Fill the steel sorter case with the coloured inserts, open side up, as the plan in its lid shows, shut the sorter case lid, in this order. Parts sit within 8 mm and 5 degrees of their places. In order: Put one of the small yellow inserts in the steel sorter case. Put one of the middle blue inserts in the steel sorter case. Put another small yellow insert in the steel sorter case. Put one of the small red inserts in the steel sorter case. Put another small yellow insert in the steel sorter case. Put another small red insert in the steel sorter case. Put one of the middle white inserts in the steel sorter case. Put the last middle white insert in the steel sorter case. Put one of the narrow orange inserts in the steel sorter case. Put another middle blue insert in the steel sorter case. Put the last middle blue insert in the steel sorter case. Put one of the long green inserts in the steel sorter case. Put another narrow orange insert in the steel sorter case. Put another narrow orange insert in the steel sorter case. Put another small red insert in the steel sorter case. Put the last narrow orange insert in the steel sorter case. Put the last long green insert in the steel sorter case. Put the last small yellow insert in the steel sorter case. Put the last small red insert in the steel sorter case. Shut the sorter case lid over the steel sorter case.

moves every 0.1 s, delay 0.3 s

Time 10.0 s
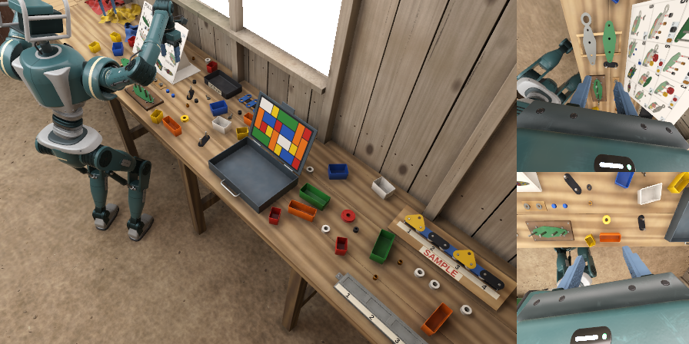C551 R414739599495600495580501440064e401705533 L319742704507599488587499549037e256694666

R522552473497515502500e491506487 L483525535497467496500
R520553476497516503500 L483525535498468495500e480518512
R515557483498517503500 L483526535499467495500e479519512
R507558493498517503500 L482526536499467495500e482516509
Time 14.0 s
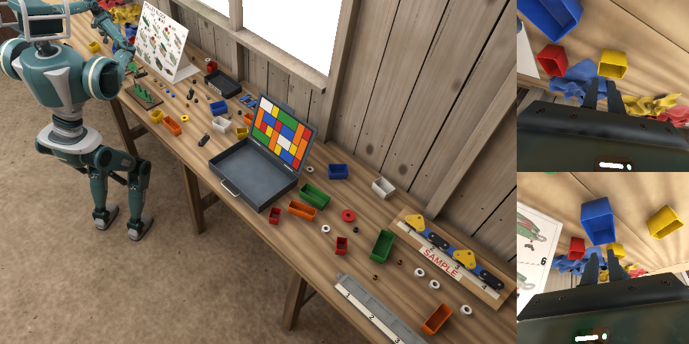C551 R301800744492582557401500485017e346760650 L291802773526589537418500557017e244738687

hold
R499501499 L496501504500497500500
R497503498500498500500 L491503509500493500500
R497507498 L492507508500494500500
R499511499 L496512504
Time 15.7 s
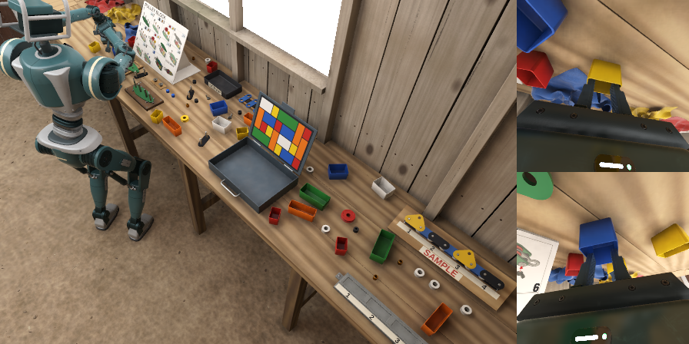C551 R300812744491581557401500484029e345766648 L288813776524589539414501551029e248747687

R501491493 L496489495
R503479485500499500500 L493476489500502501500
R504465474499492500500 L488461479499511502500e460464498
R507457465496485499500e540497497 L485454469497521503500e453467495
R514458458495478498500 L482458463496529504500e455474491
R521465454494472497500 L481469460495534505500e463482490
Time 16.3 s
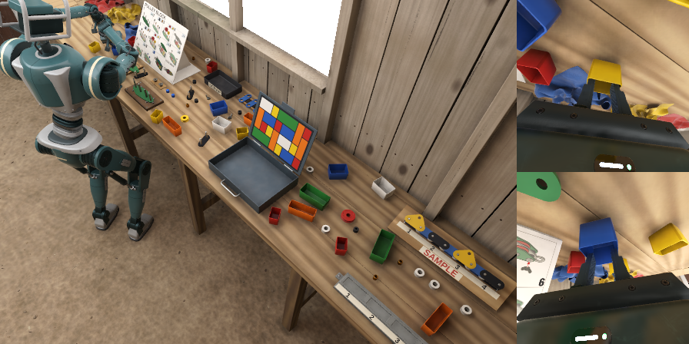C551 R301807740490581557401500483029e350766648 L287808774524589538415500553029e242740687

R529474453493468496500 L480478459495536505500
R533481453493467496500 L480484459496535506500
R535488455493466495500 L479489460497535507500
R537493457494466494500 L479492460498536507500
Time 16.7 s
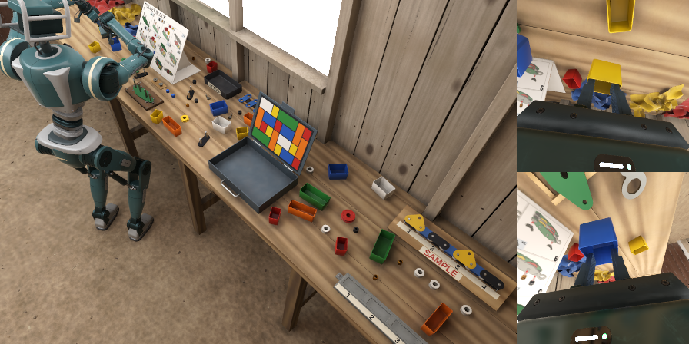C551 R307790723476585546411501454029e370765645 L279791758530593522442499582029e223728684

R538496459495466493500 L479494461499536506500
R538497460496466493500 L479496462500535507500
R538497462497466492500 L479496463501535507500e481493488
R539497462498465492500e526486482 L478497463502536507500
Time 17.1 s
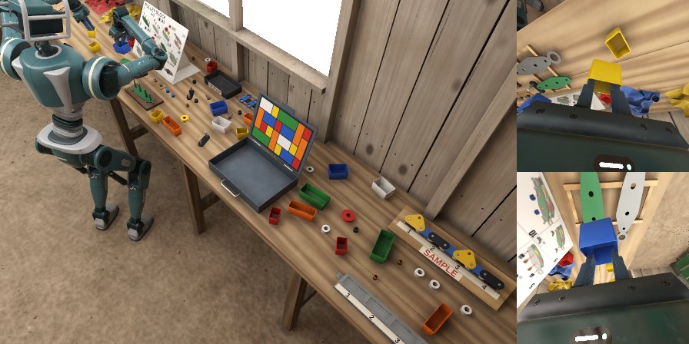C551 R322784703466591523445501417029e387762638 L271785740528596503492499600029e211725679

R539496463498466492500e530475478 L477497462502535506500
R539497463499466492500e529471476 L477497462503535506500
R540497463501466492500e527474473 L477496462504535505500
R542497463502466493500e527477467 L476496460505535505500
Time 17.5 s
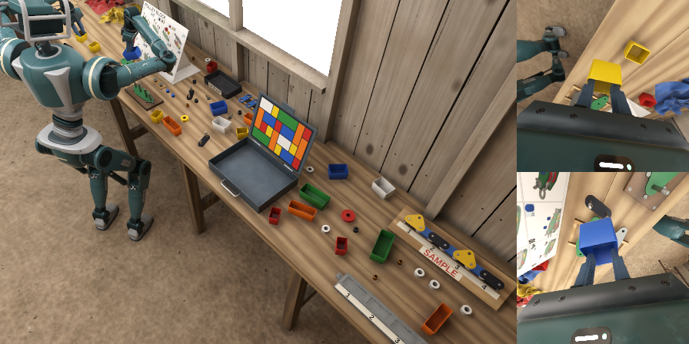C551 R339783686470595503493501400029e399759630 L262783724516598493545499589029e201723674

R542497463502467493500e526478464 L474495456505535504500
R543497462503467493500e524485459 L474495454505533503500
R545496460504467494500 L477496461504524502500
R546496460505468495500 L484497472502515502500
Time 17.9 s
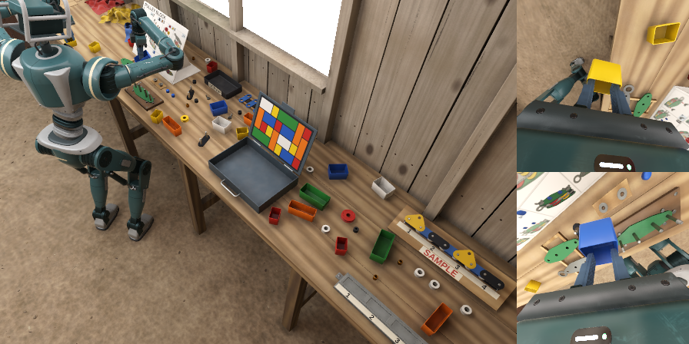C551 R357782670483598493543501410029e412748617 L251782706505600495584499554029e189724665

R547497460505471496500 L492499485500507501500
R545497461504474496500
R535497469503481497500
R523498479502489499500
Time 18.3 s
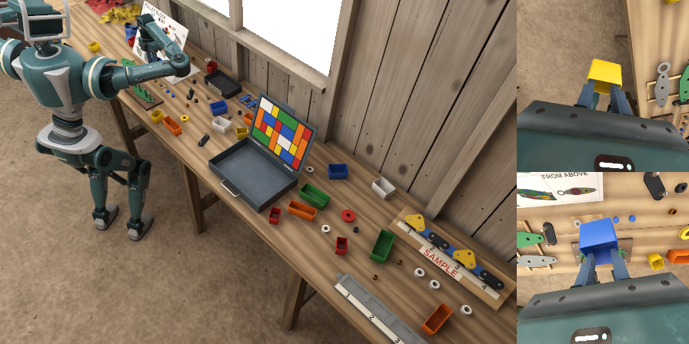C551 R377781652495600495581501441029e422744596 L242780689500600500598499519029e177730653

R511499490
hold
hold
R500500501
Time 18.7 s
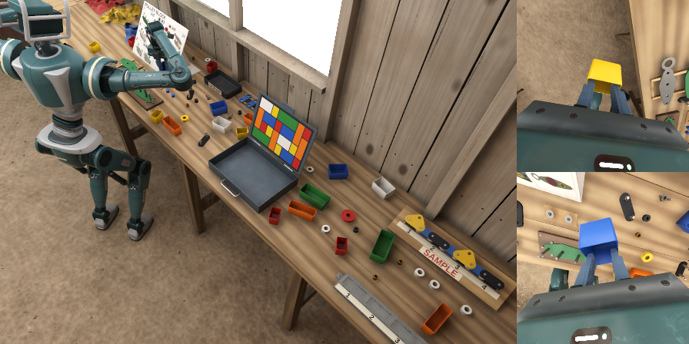C551 R392780638500600500595500467029e426744574 L242780688500600500598500518029e176731653

hold
B499499499
R500500500500499500500 B499497492
B498492479
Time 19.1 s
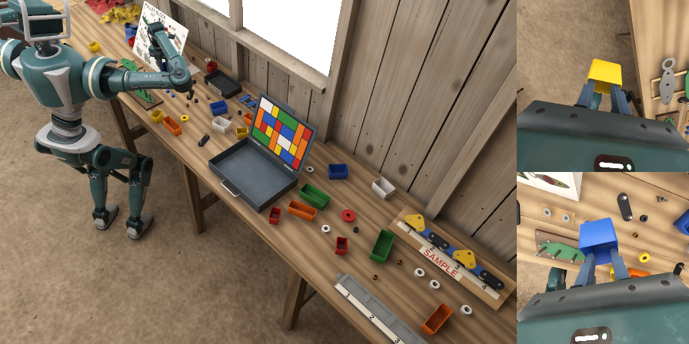C551 R393780638500600500595500468029e426744573 L242780688500600500598500518029e176731653

R501500499500500500500 B496485465
B494479452
B492475441
B491472434
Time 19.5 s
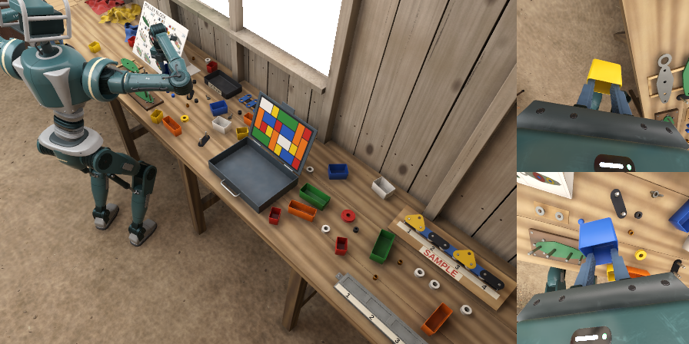C551 R397779632500600500594500465029e427744568 L248780689500600500599500514029e180731655

R500500500 B490471430
B490471429
B490472431
B491474437
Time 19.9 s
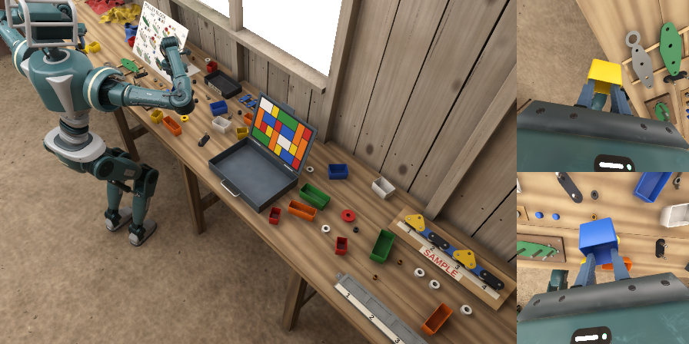C551 R415779603500600500585500448029e431744538 L279780687500600500600500495029e203731666

B493477445
B495482456
B496488469
L499500501 B498494484
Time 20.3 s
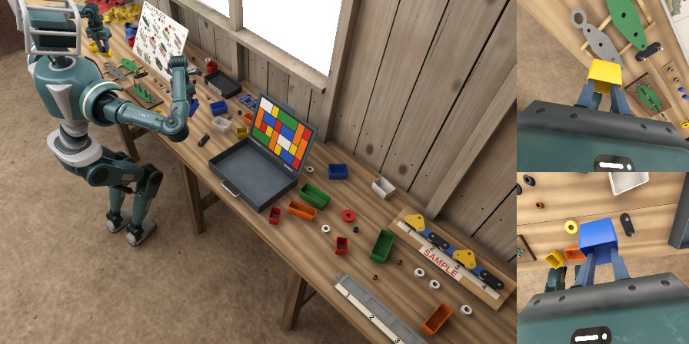C551 R427780569500600500573500431029e430744500 L311780679500600500597500475029e233731674

B500497493
B501496490
B502491479
B503486466
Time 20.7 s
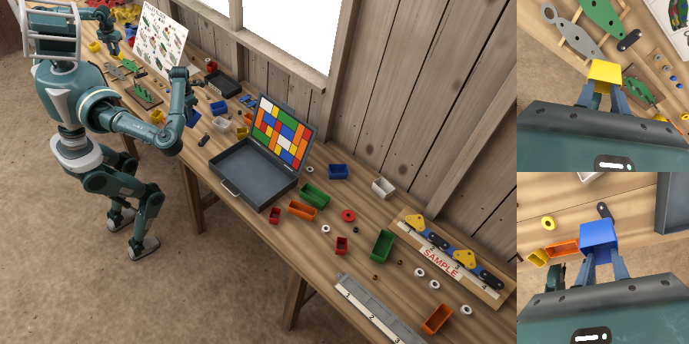C551 R430779555500600500567500426029e426744483 L323780674500600500594500467029e248731676

B504482456
B504478447
B505474438
B505472432
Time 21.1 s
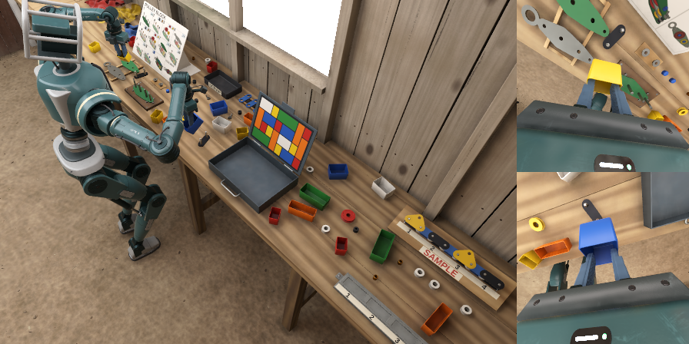C551 R433779543500600500561500421029e424744474 L336780670500600500592500460029e259731677

B505471428
B505470425
B505469423
B505469425
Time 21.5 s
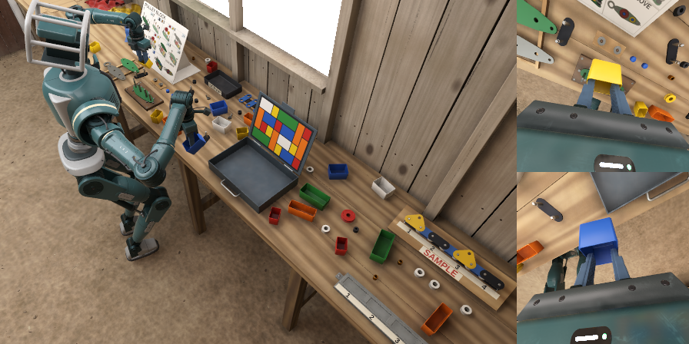C551 R437780512500600500544500410029e416744447 L367780656500600500582500443029e291731678

B505470428
B505472432
B504475438
B504478446
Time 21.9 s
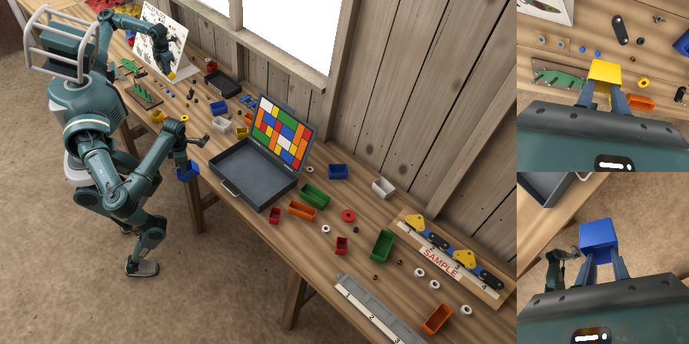C551 R434780475500600500522500402029e398744417 L399780631500600500566500425029e330731670

B503482456
B503486466
B502491477
B501496488
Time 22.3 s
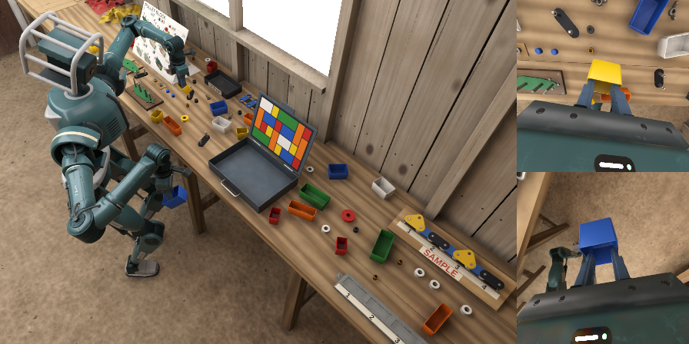C551 R425780447500600500504500400029e378744395 L419780606500600500552500414029e360731657

hold
hold
hold
hold
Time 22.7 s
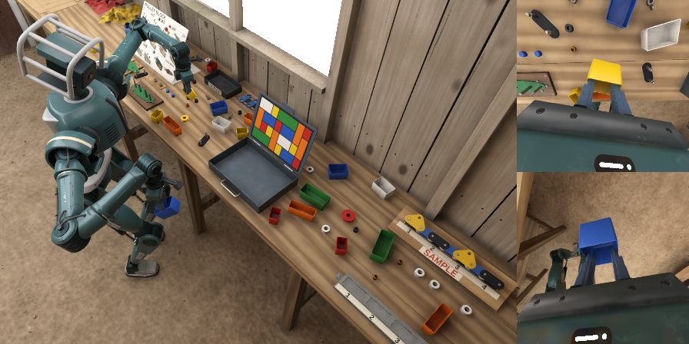C551 R421780438500600500498500400029e369744388 L425780598500600500546500411029e372731650

hold
hold
L506501488500496501500
L514503474499492502500
L522504459498486503500
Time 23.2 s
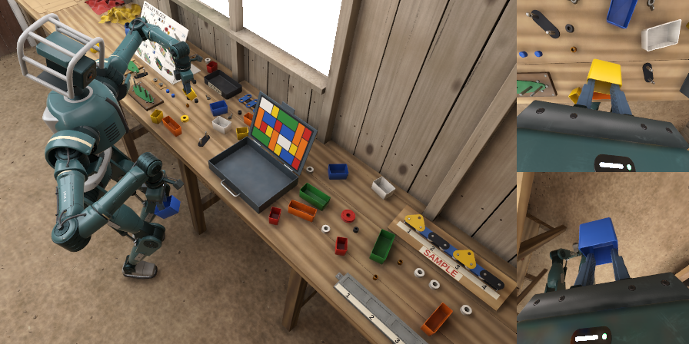C551 R421780438500600500498500400029e369744388 L425780598500600500546500411029e371731650

L528505448497480504500e549477468
L530506442496476504500e549479462
L531506441495473504500e545486459
L531505440493471504500e540492459
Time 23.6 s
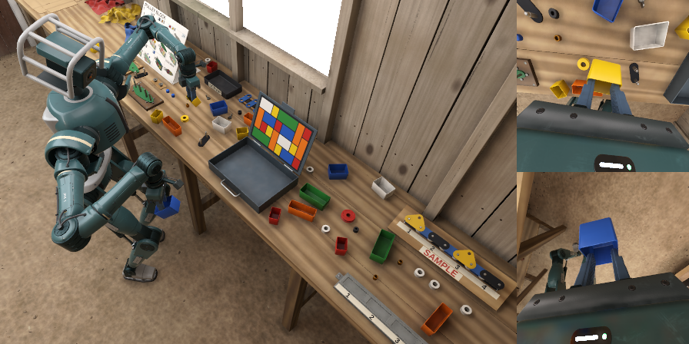C551 R421779438500600500498500400029e369744388 L432781585496600497560500420029e382725644

L532505440492470504500e536497459
L533505440492469503500e531500460
L533505440492468502500e527501459
L534505439492467501500
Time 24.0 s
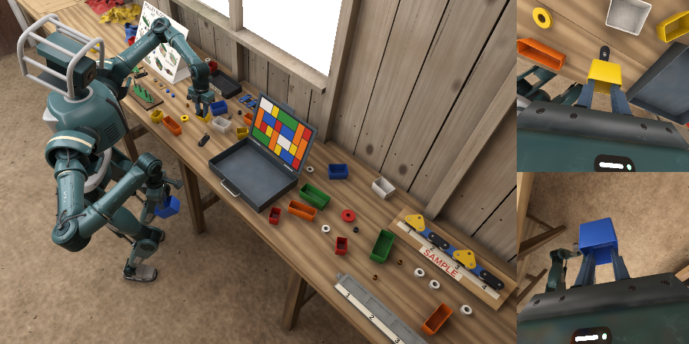C551 R421779438500600500498500400029e369744388 L446784559492599487588500452029e403718626

L534505440491468499500
L535505441491469498500
L536505442492469498500
L536505442493470497500
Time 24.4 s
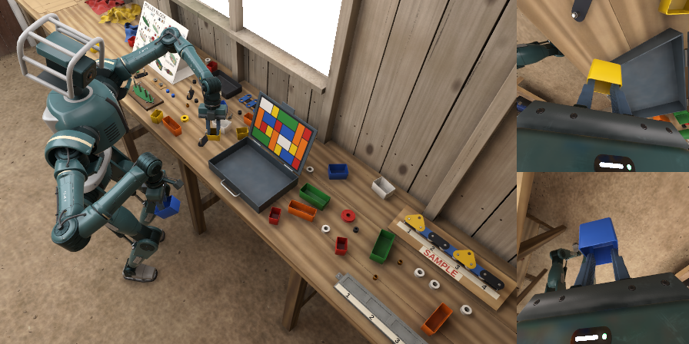C551 R421780438500600500498500400029e369744388 L461786532499596474600501498029e416719607

L536506442493472497500e507505442
L536508443494475496500
L534511447495478496500
L527513461496484497500
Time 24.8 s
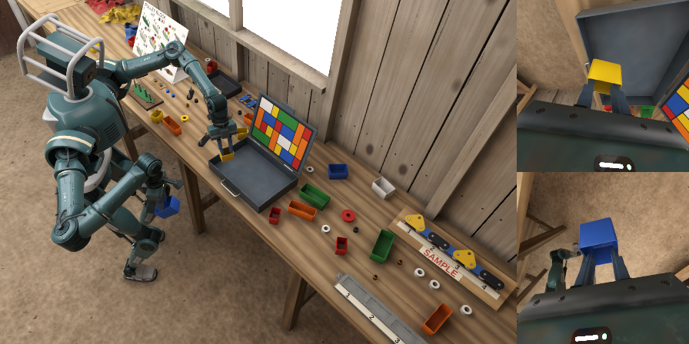C551 R421780438500600500498500400029e369744388 L477789506516593466591500542029e423722586

L518514477498491497500
L510509490499496498500
hold
hold
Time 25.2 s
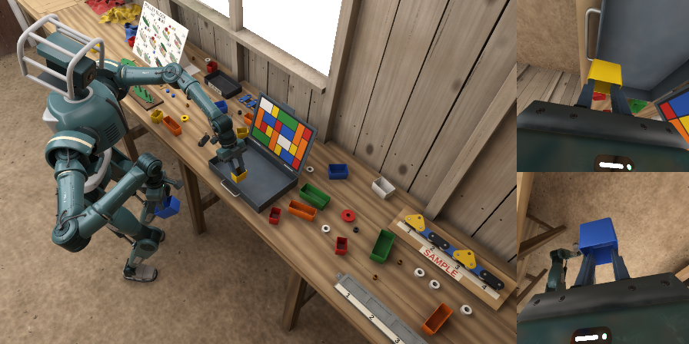C551 R421780438500600500498500400029e369744388 L490794486528590466575501566029e424730560

hold
hold
hold
L500503504
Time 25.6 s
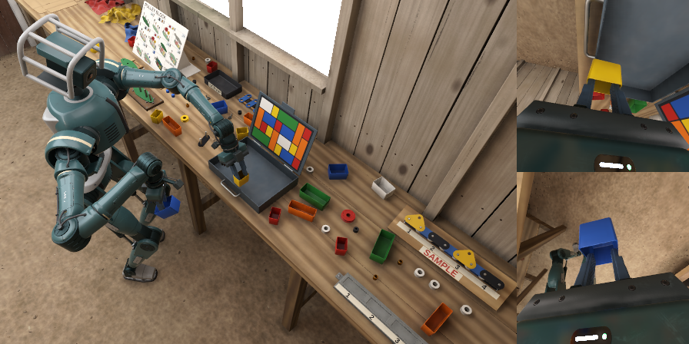C551 R421779438500600500498500400029e369744388 L491795484530589466574500568029e423733556

L499507507
L499508508
L499508508
L500508505
L500510501
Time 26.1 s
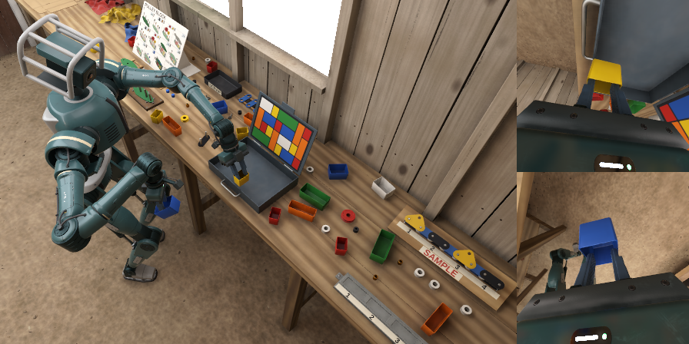C551 R421780438500600500498500400029e369744388 L491797486530589467574500568029e423733558

L500513499
L500516499
L499518499
L499518499
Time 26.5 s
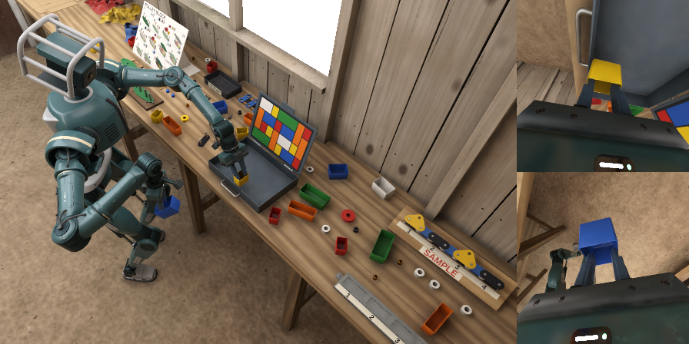C551 R421779438500600500498500400029e369744388 L491801488530589467574500568029e424734559

L499515500
L500511500
L500507500
L500504500
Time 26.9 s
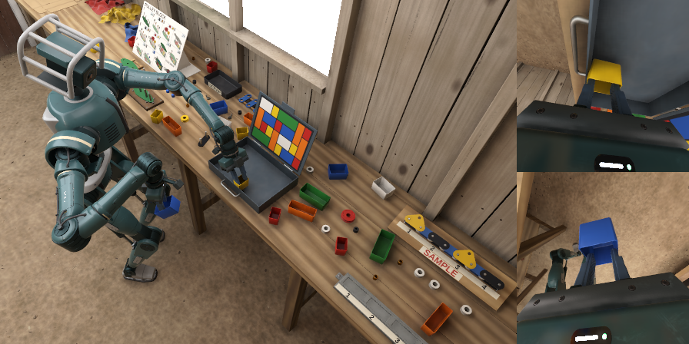C551 R421779438500600500498500400029e369744388 L491808488530589467574500568029e424738558

hold
hold
L500502500500499500490
L500502500500499500490
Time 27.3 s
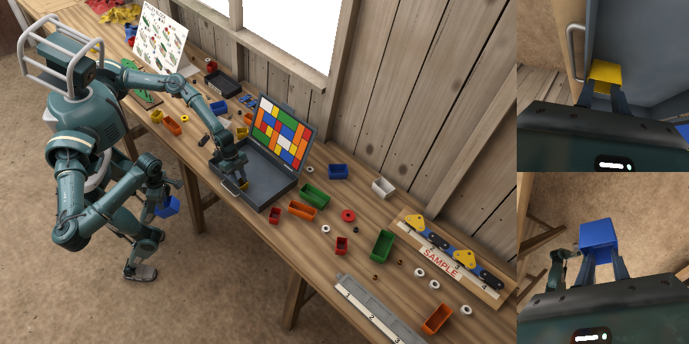C551 R421779438500600500498500400029e369744388 L491812488531589467574500567029e424740558

L500501500500500500494
hold
hold
hold
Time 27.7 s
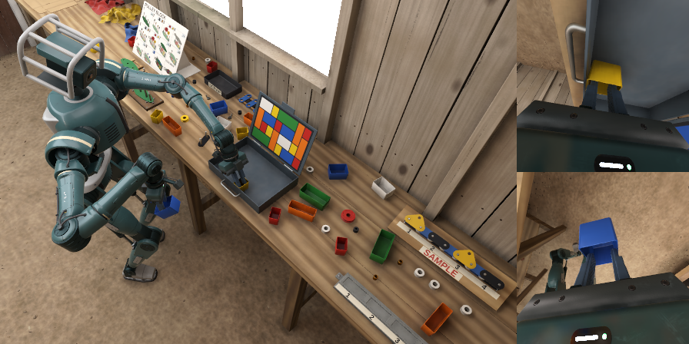C551 R421780438500600500498500400029e369744388 L490812488531589467573500568018e424741558

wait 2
R507501504500507501500 L497490504
R515502508500515502500 L493479510501502500500
R522503511501524504500 L490472522503510502500
R526503513502531504500 L487470533505518504490
R527503515502534504500 L489477540508525505500
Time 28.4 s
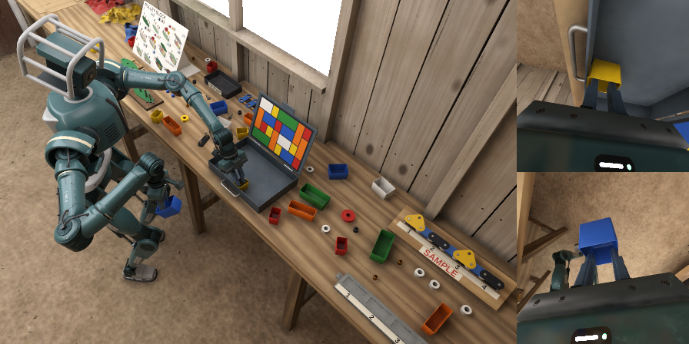C551 R424780439499600500490500400029e371744389 L490809489531589467574500568017e425739559

R525503515502534504500 L492488542510530505500
R524503513503534504500 L495495541511532505500
R523503513504535503500e515499509 L496498540511532504500
R522503513505535503500e511499507 L497499539511531502500
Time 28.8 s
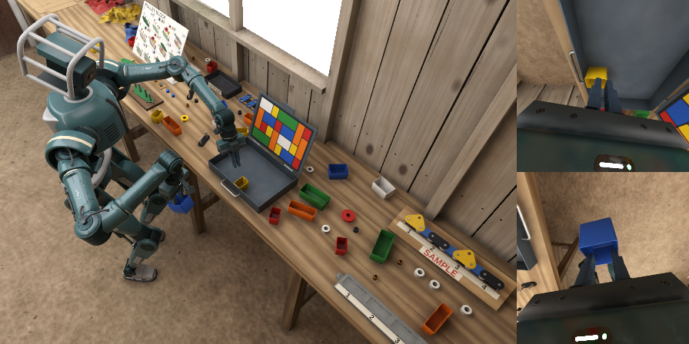C551 R435781445493600505446500416029e383746394 L485798504516594469590499543005e425731573

R522502512505534502500 L498500538511531500500
R522503512505534501500 L500500537511531499500
R523502512505534500500 L501500537511531498500
R523502511505535500500 L501500537511531496500
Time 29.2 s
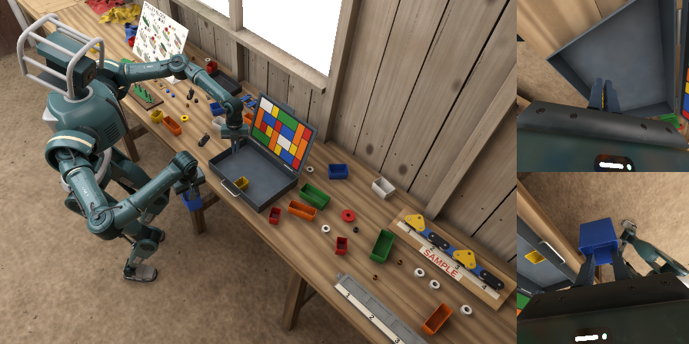C551 R445783451492599515411500455029e391746398 L483797521500598481600499496005e426732578

R522502511506535500500 L501500536510531494500e497489518
R522502511506535499500 L502501537509531494500e495488522
R522502510505535498500 L503501537508531493500
R523502510505534497500 L504501538508531492500
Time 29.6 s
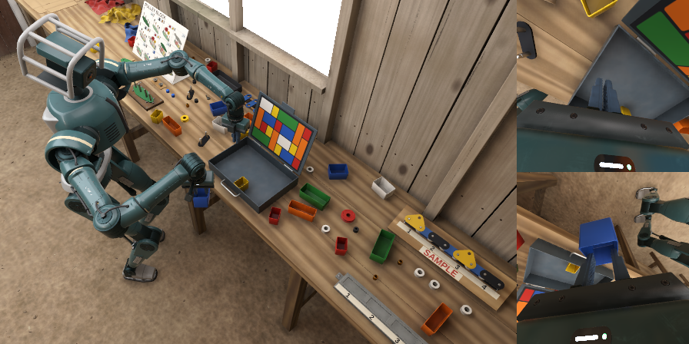C551 R455784456501597525400500506029e394747401 L483797538500600498587499450005e425731583

R523502510505534496500 L505503539507531491500
R523502509504535496500 L506506540505531490500
R523501508504535496500 L507511540504529491500
R523501508503535495500e510498509 L507515529502521493500
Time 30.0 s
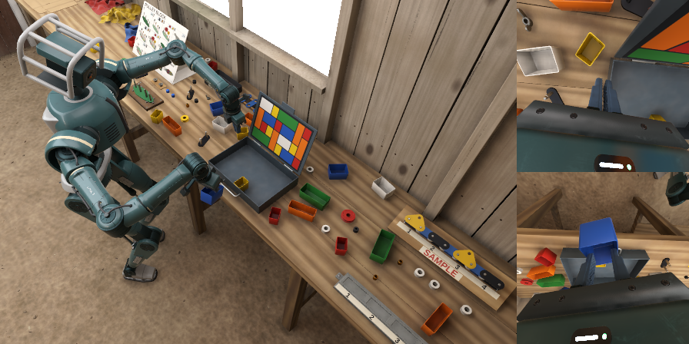C551 R465785461518594527417500556029e396748402 L484798555513599508554500416005e422726595

R524502507503535495500e512498511 L506517516501513496500
R524503507502535494500e516497515 L504512506501506498500
R524503506501535494500e519500520 Le500503500
R524501507501535494500e521499524
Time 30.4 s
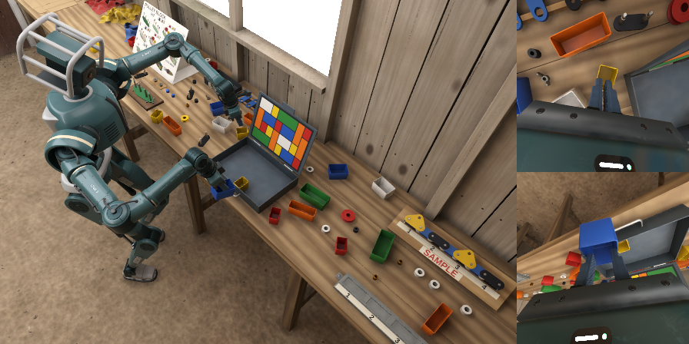C551 R475785465537591517457500590029e399749405 L487803569528596505519500402005e417727611

R524502507501535494500e523499529
R525503507499535494500
R525504507499535495500
R526506508498535495500
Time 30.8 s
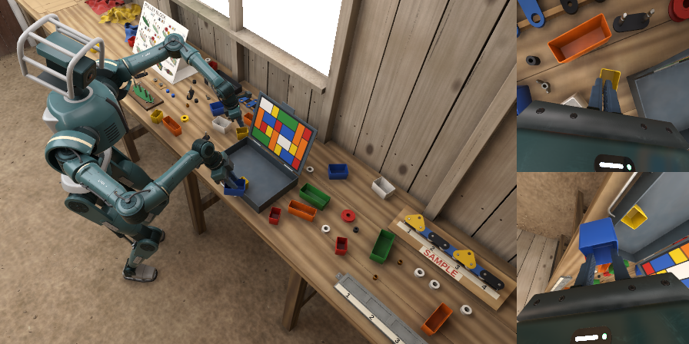C551 R486787468548588496509500600029e407748414 L488805570529596505516500401005e417729612

R525509509497533495500
R519512508498525496500
R511514505499516498500
R505509501499507499500
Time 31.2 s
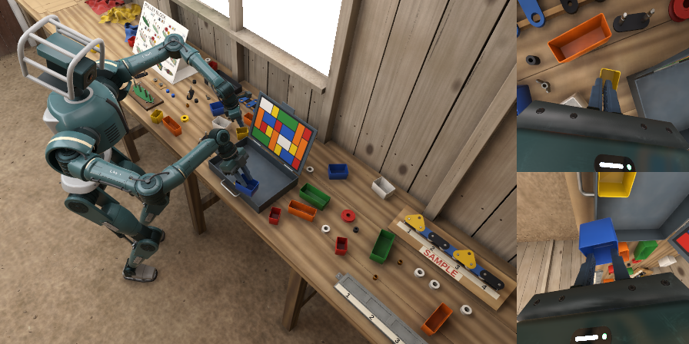C551 R498790471545583468558500581029e418748433 L488805570529596505516500401005e417729612

R501503500
R500500500500500500500
hold
hold
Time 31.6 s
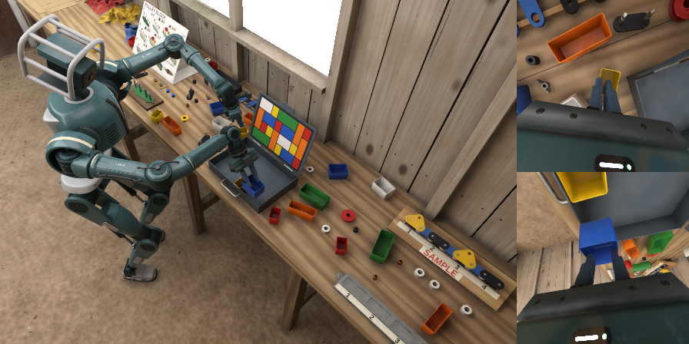C551 R502794473540581457574500568029e423750448 L488805570529596505516500401005e417729612

R496502502499500499500 L502502494499499500500e504499494
R491504504498500498500 L504504488499497500500e507500488
R490506505498500498500 L503508491
R491505504498500498500 L501513497
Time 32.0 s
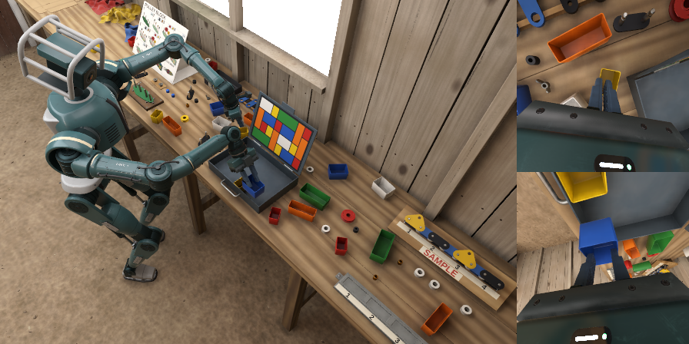C551 R502794473540581457574500568029e423750448 L488805570529596505516500401005e417729612

R495506504498500499500 L500515500
R498508502 L500514500
R500509500 L500511500
R500508500 L500506500500500500512
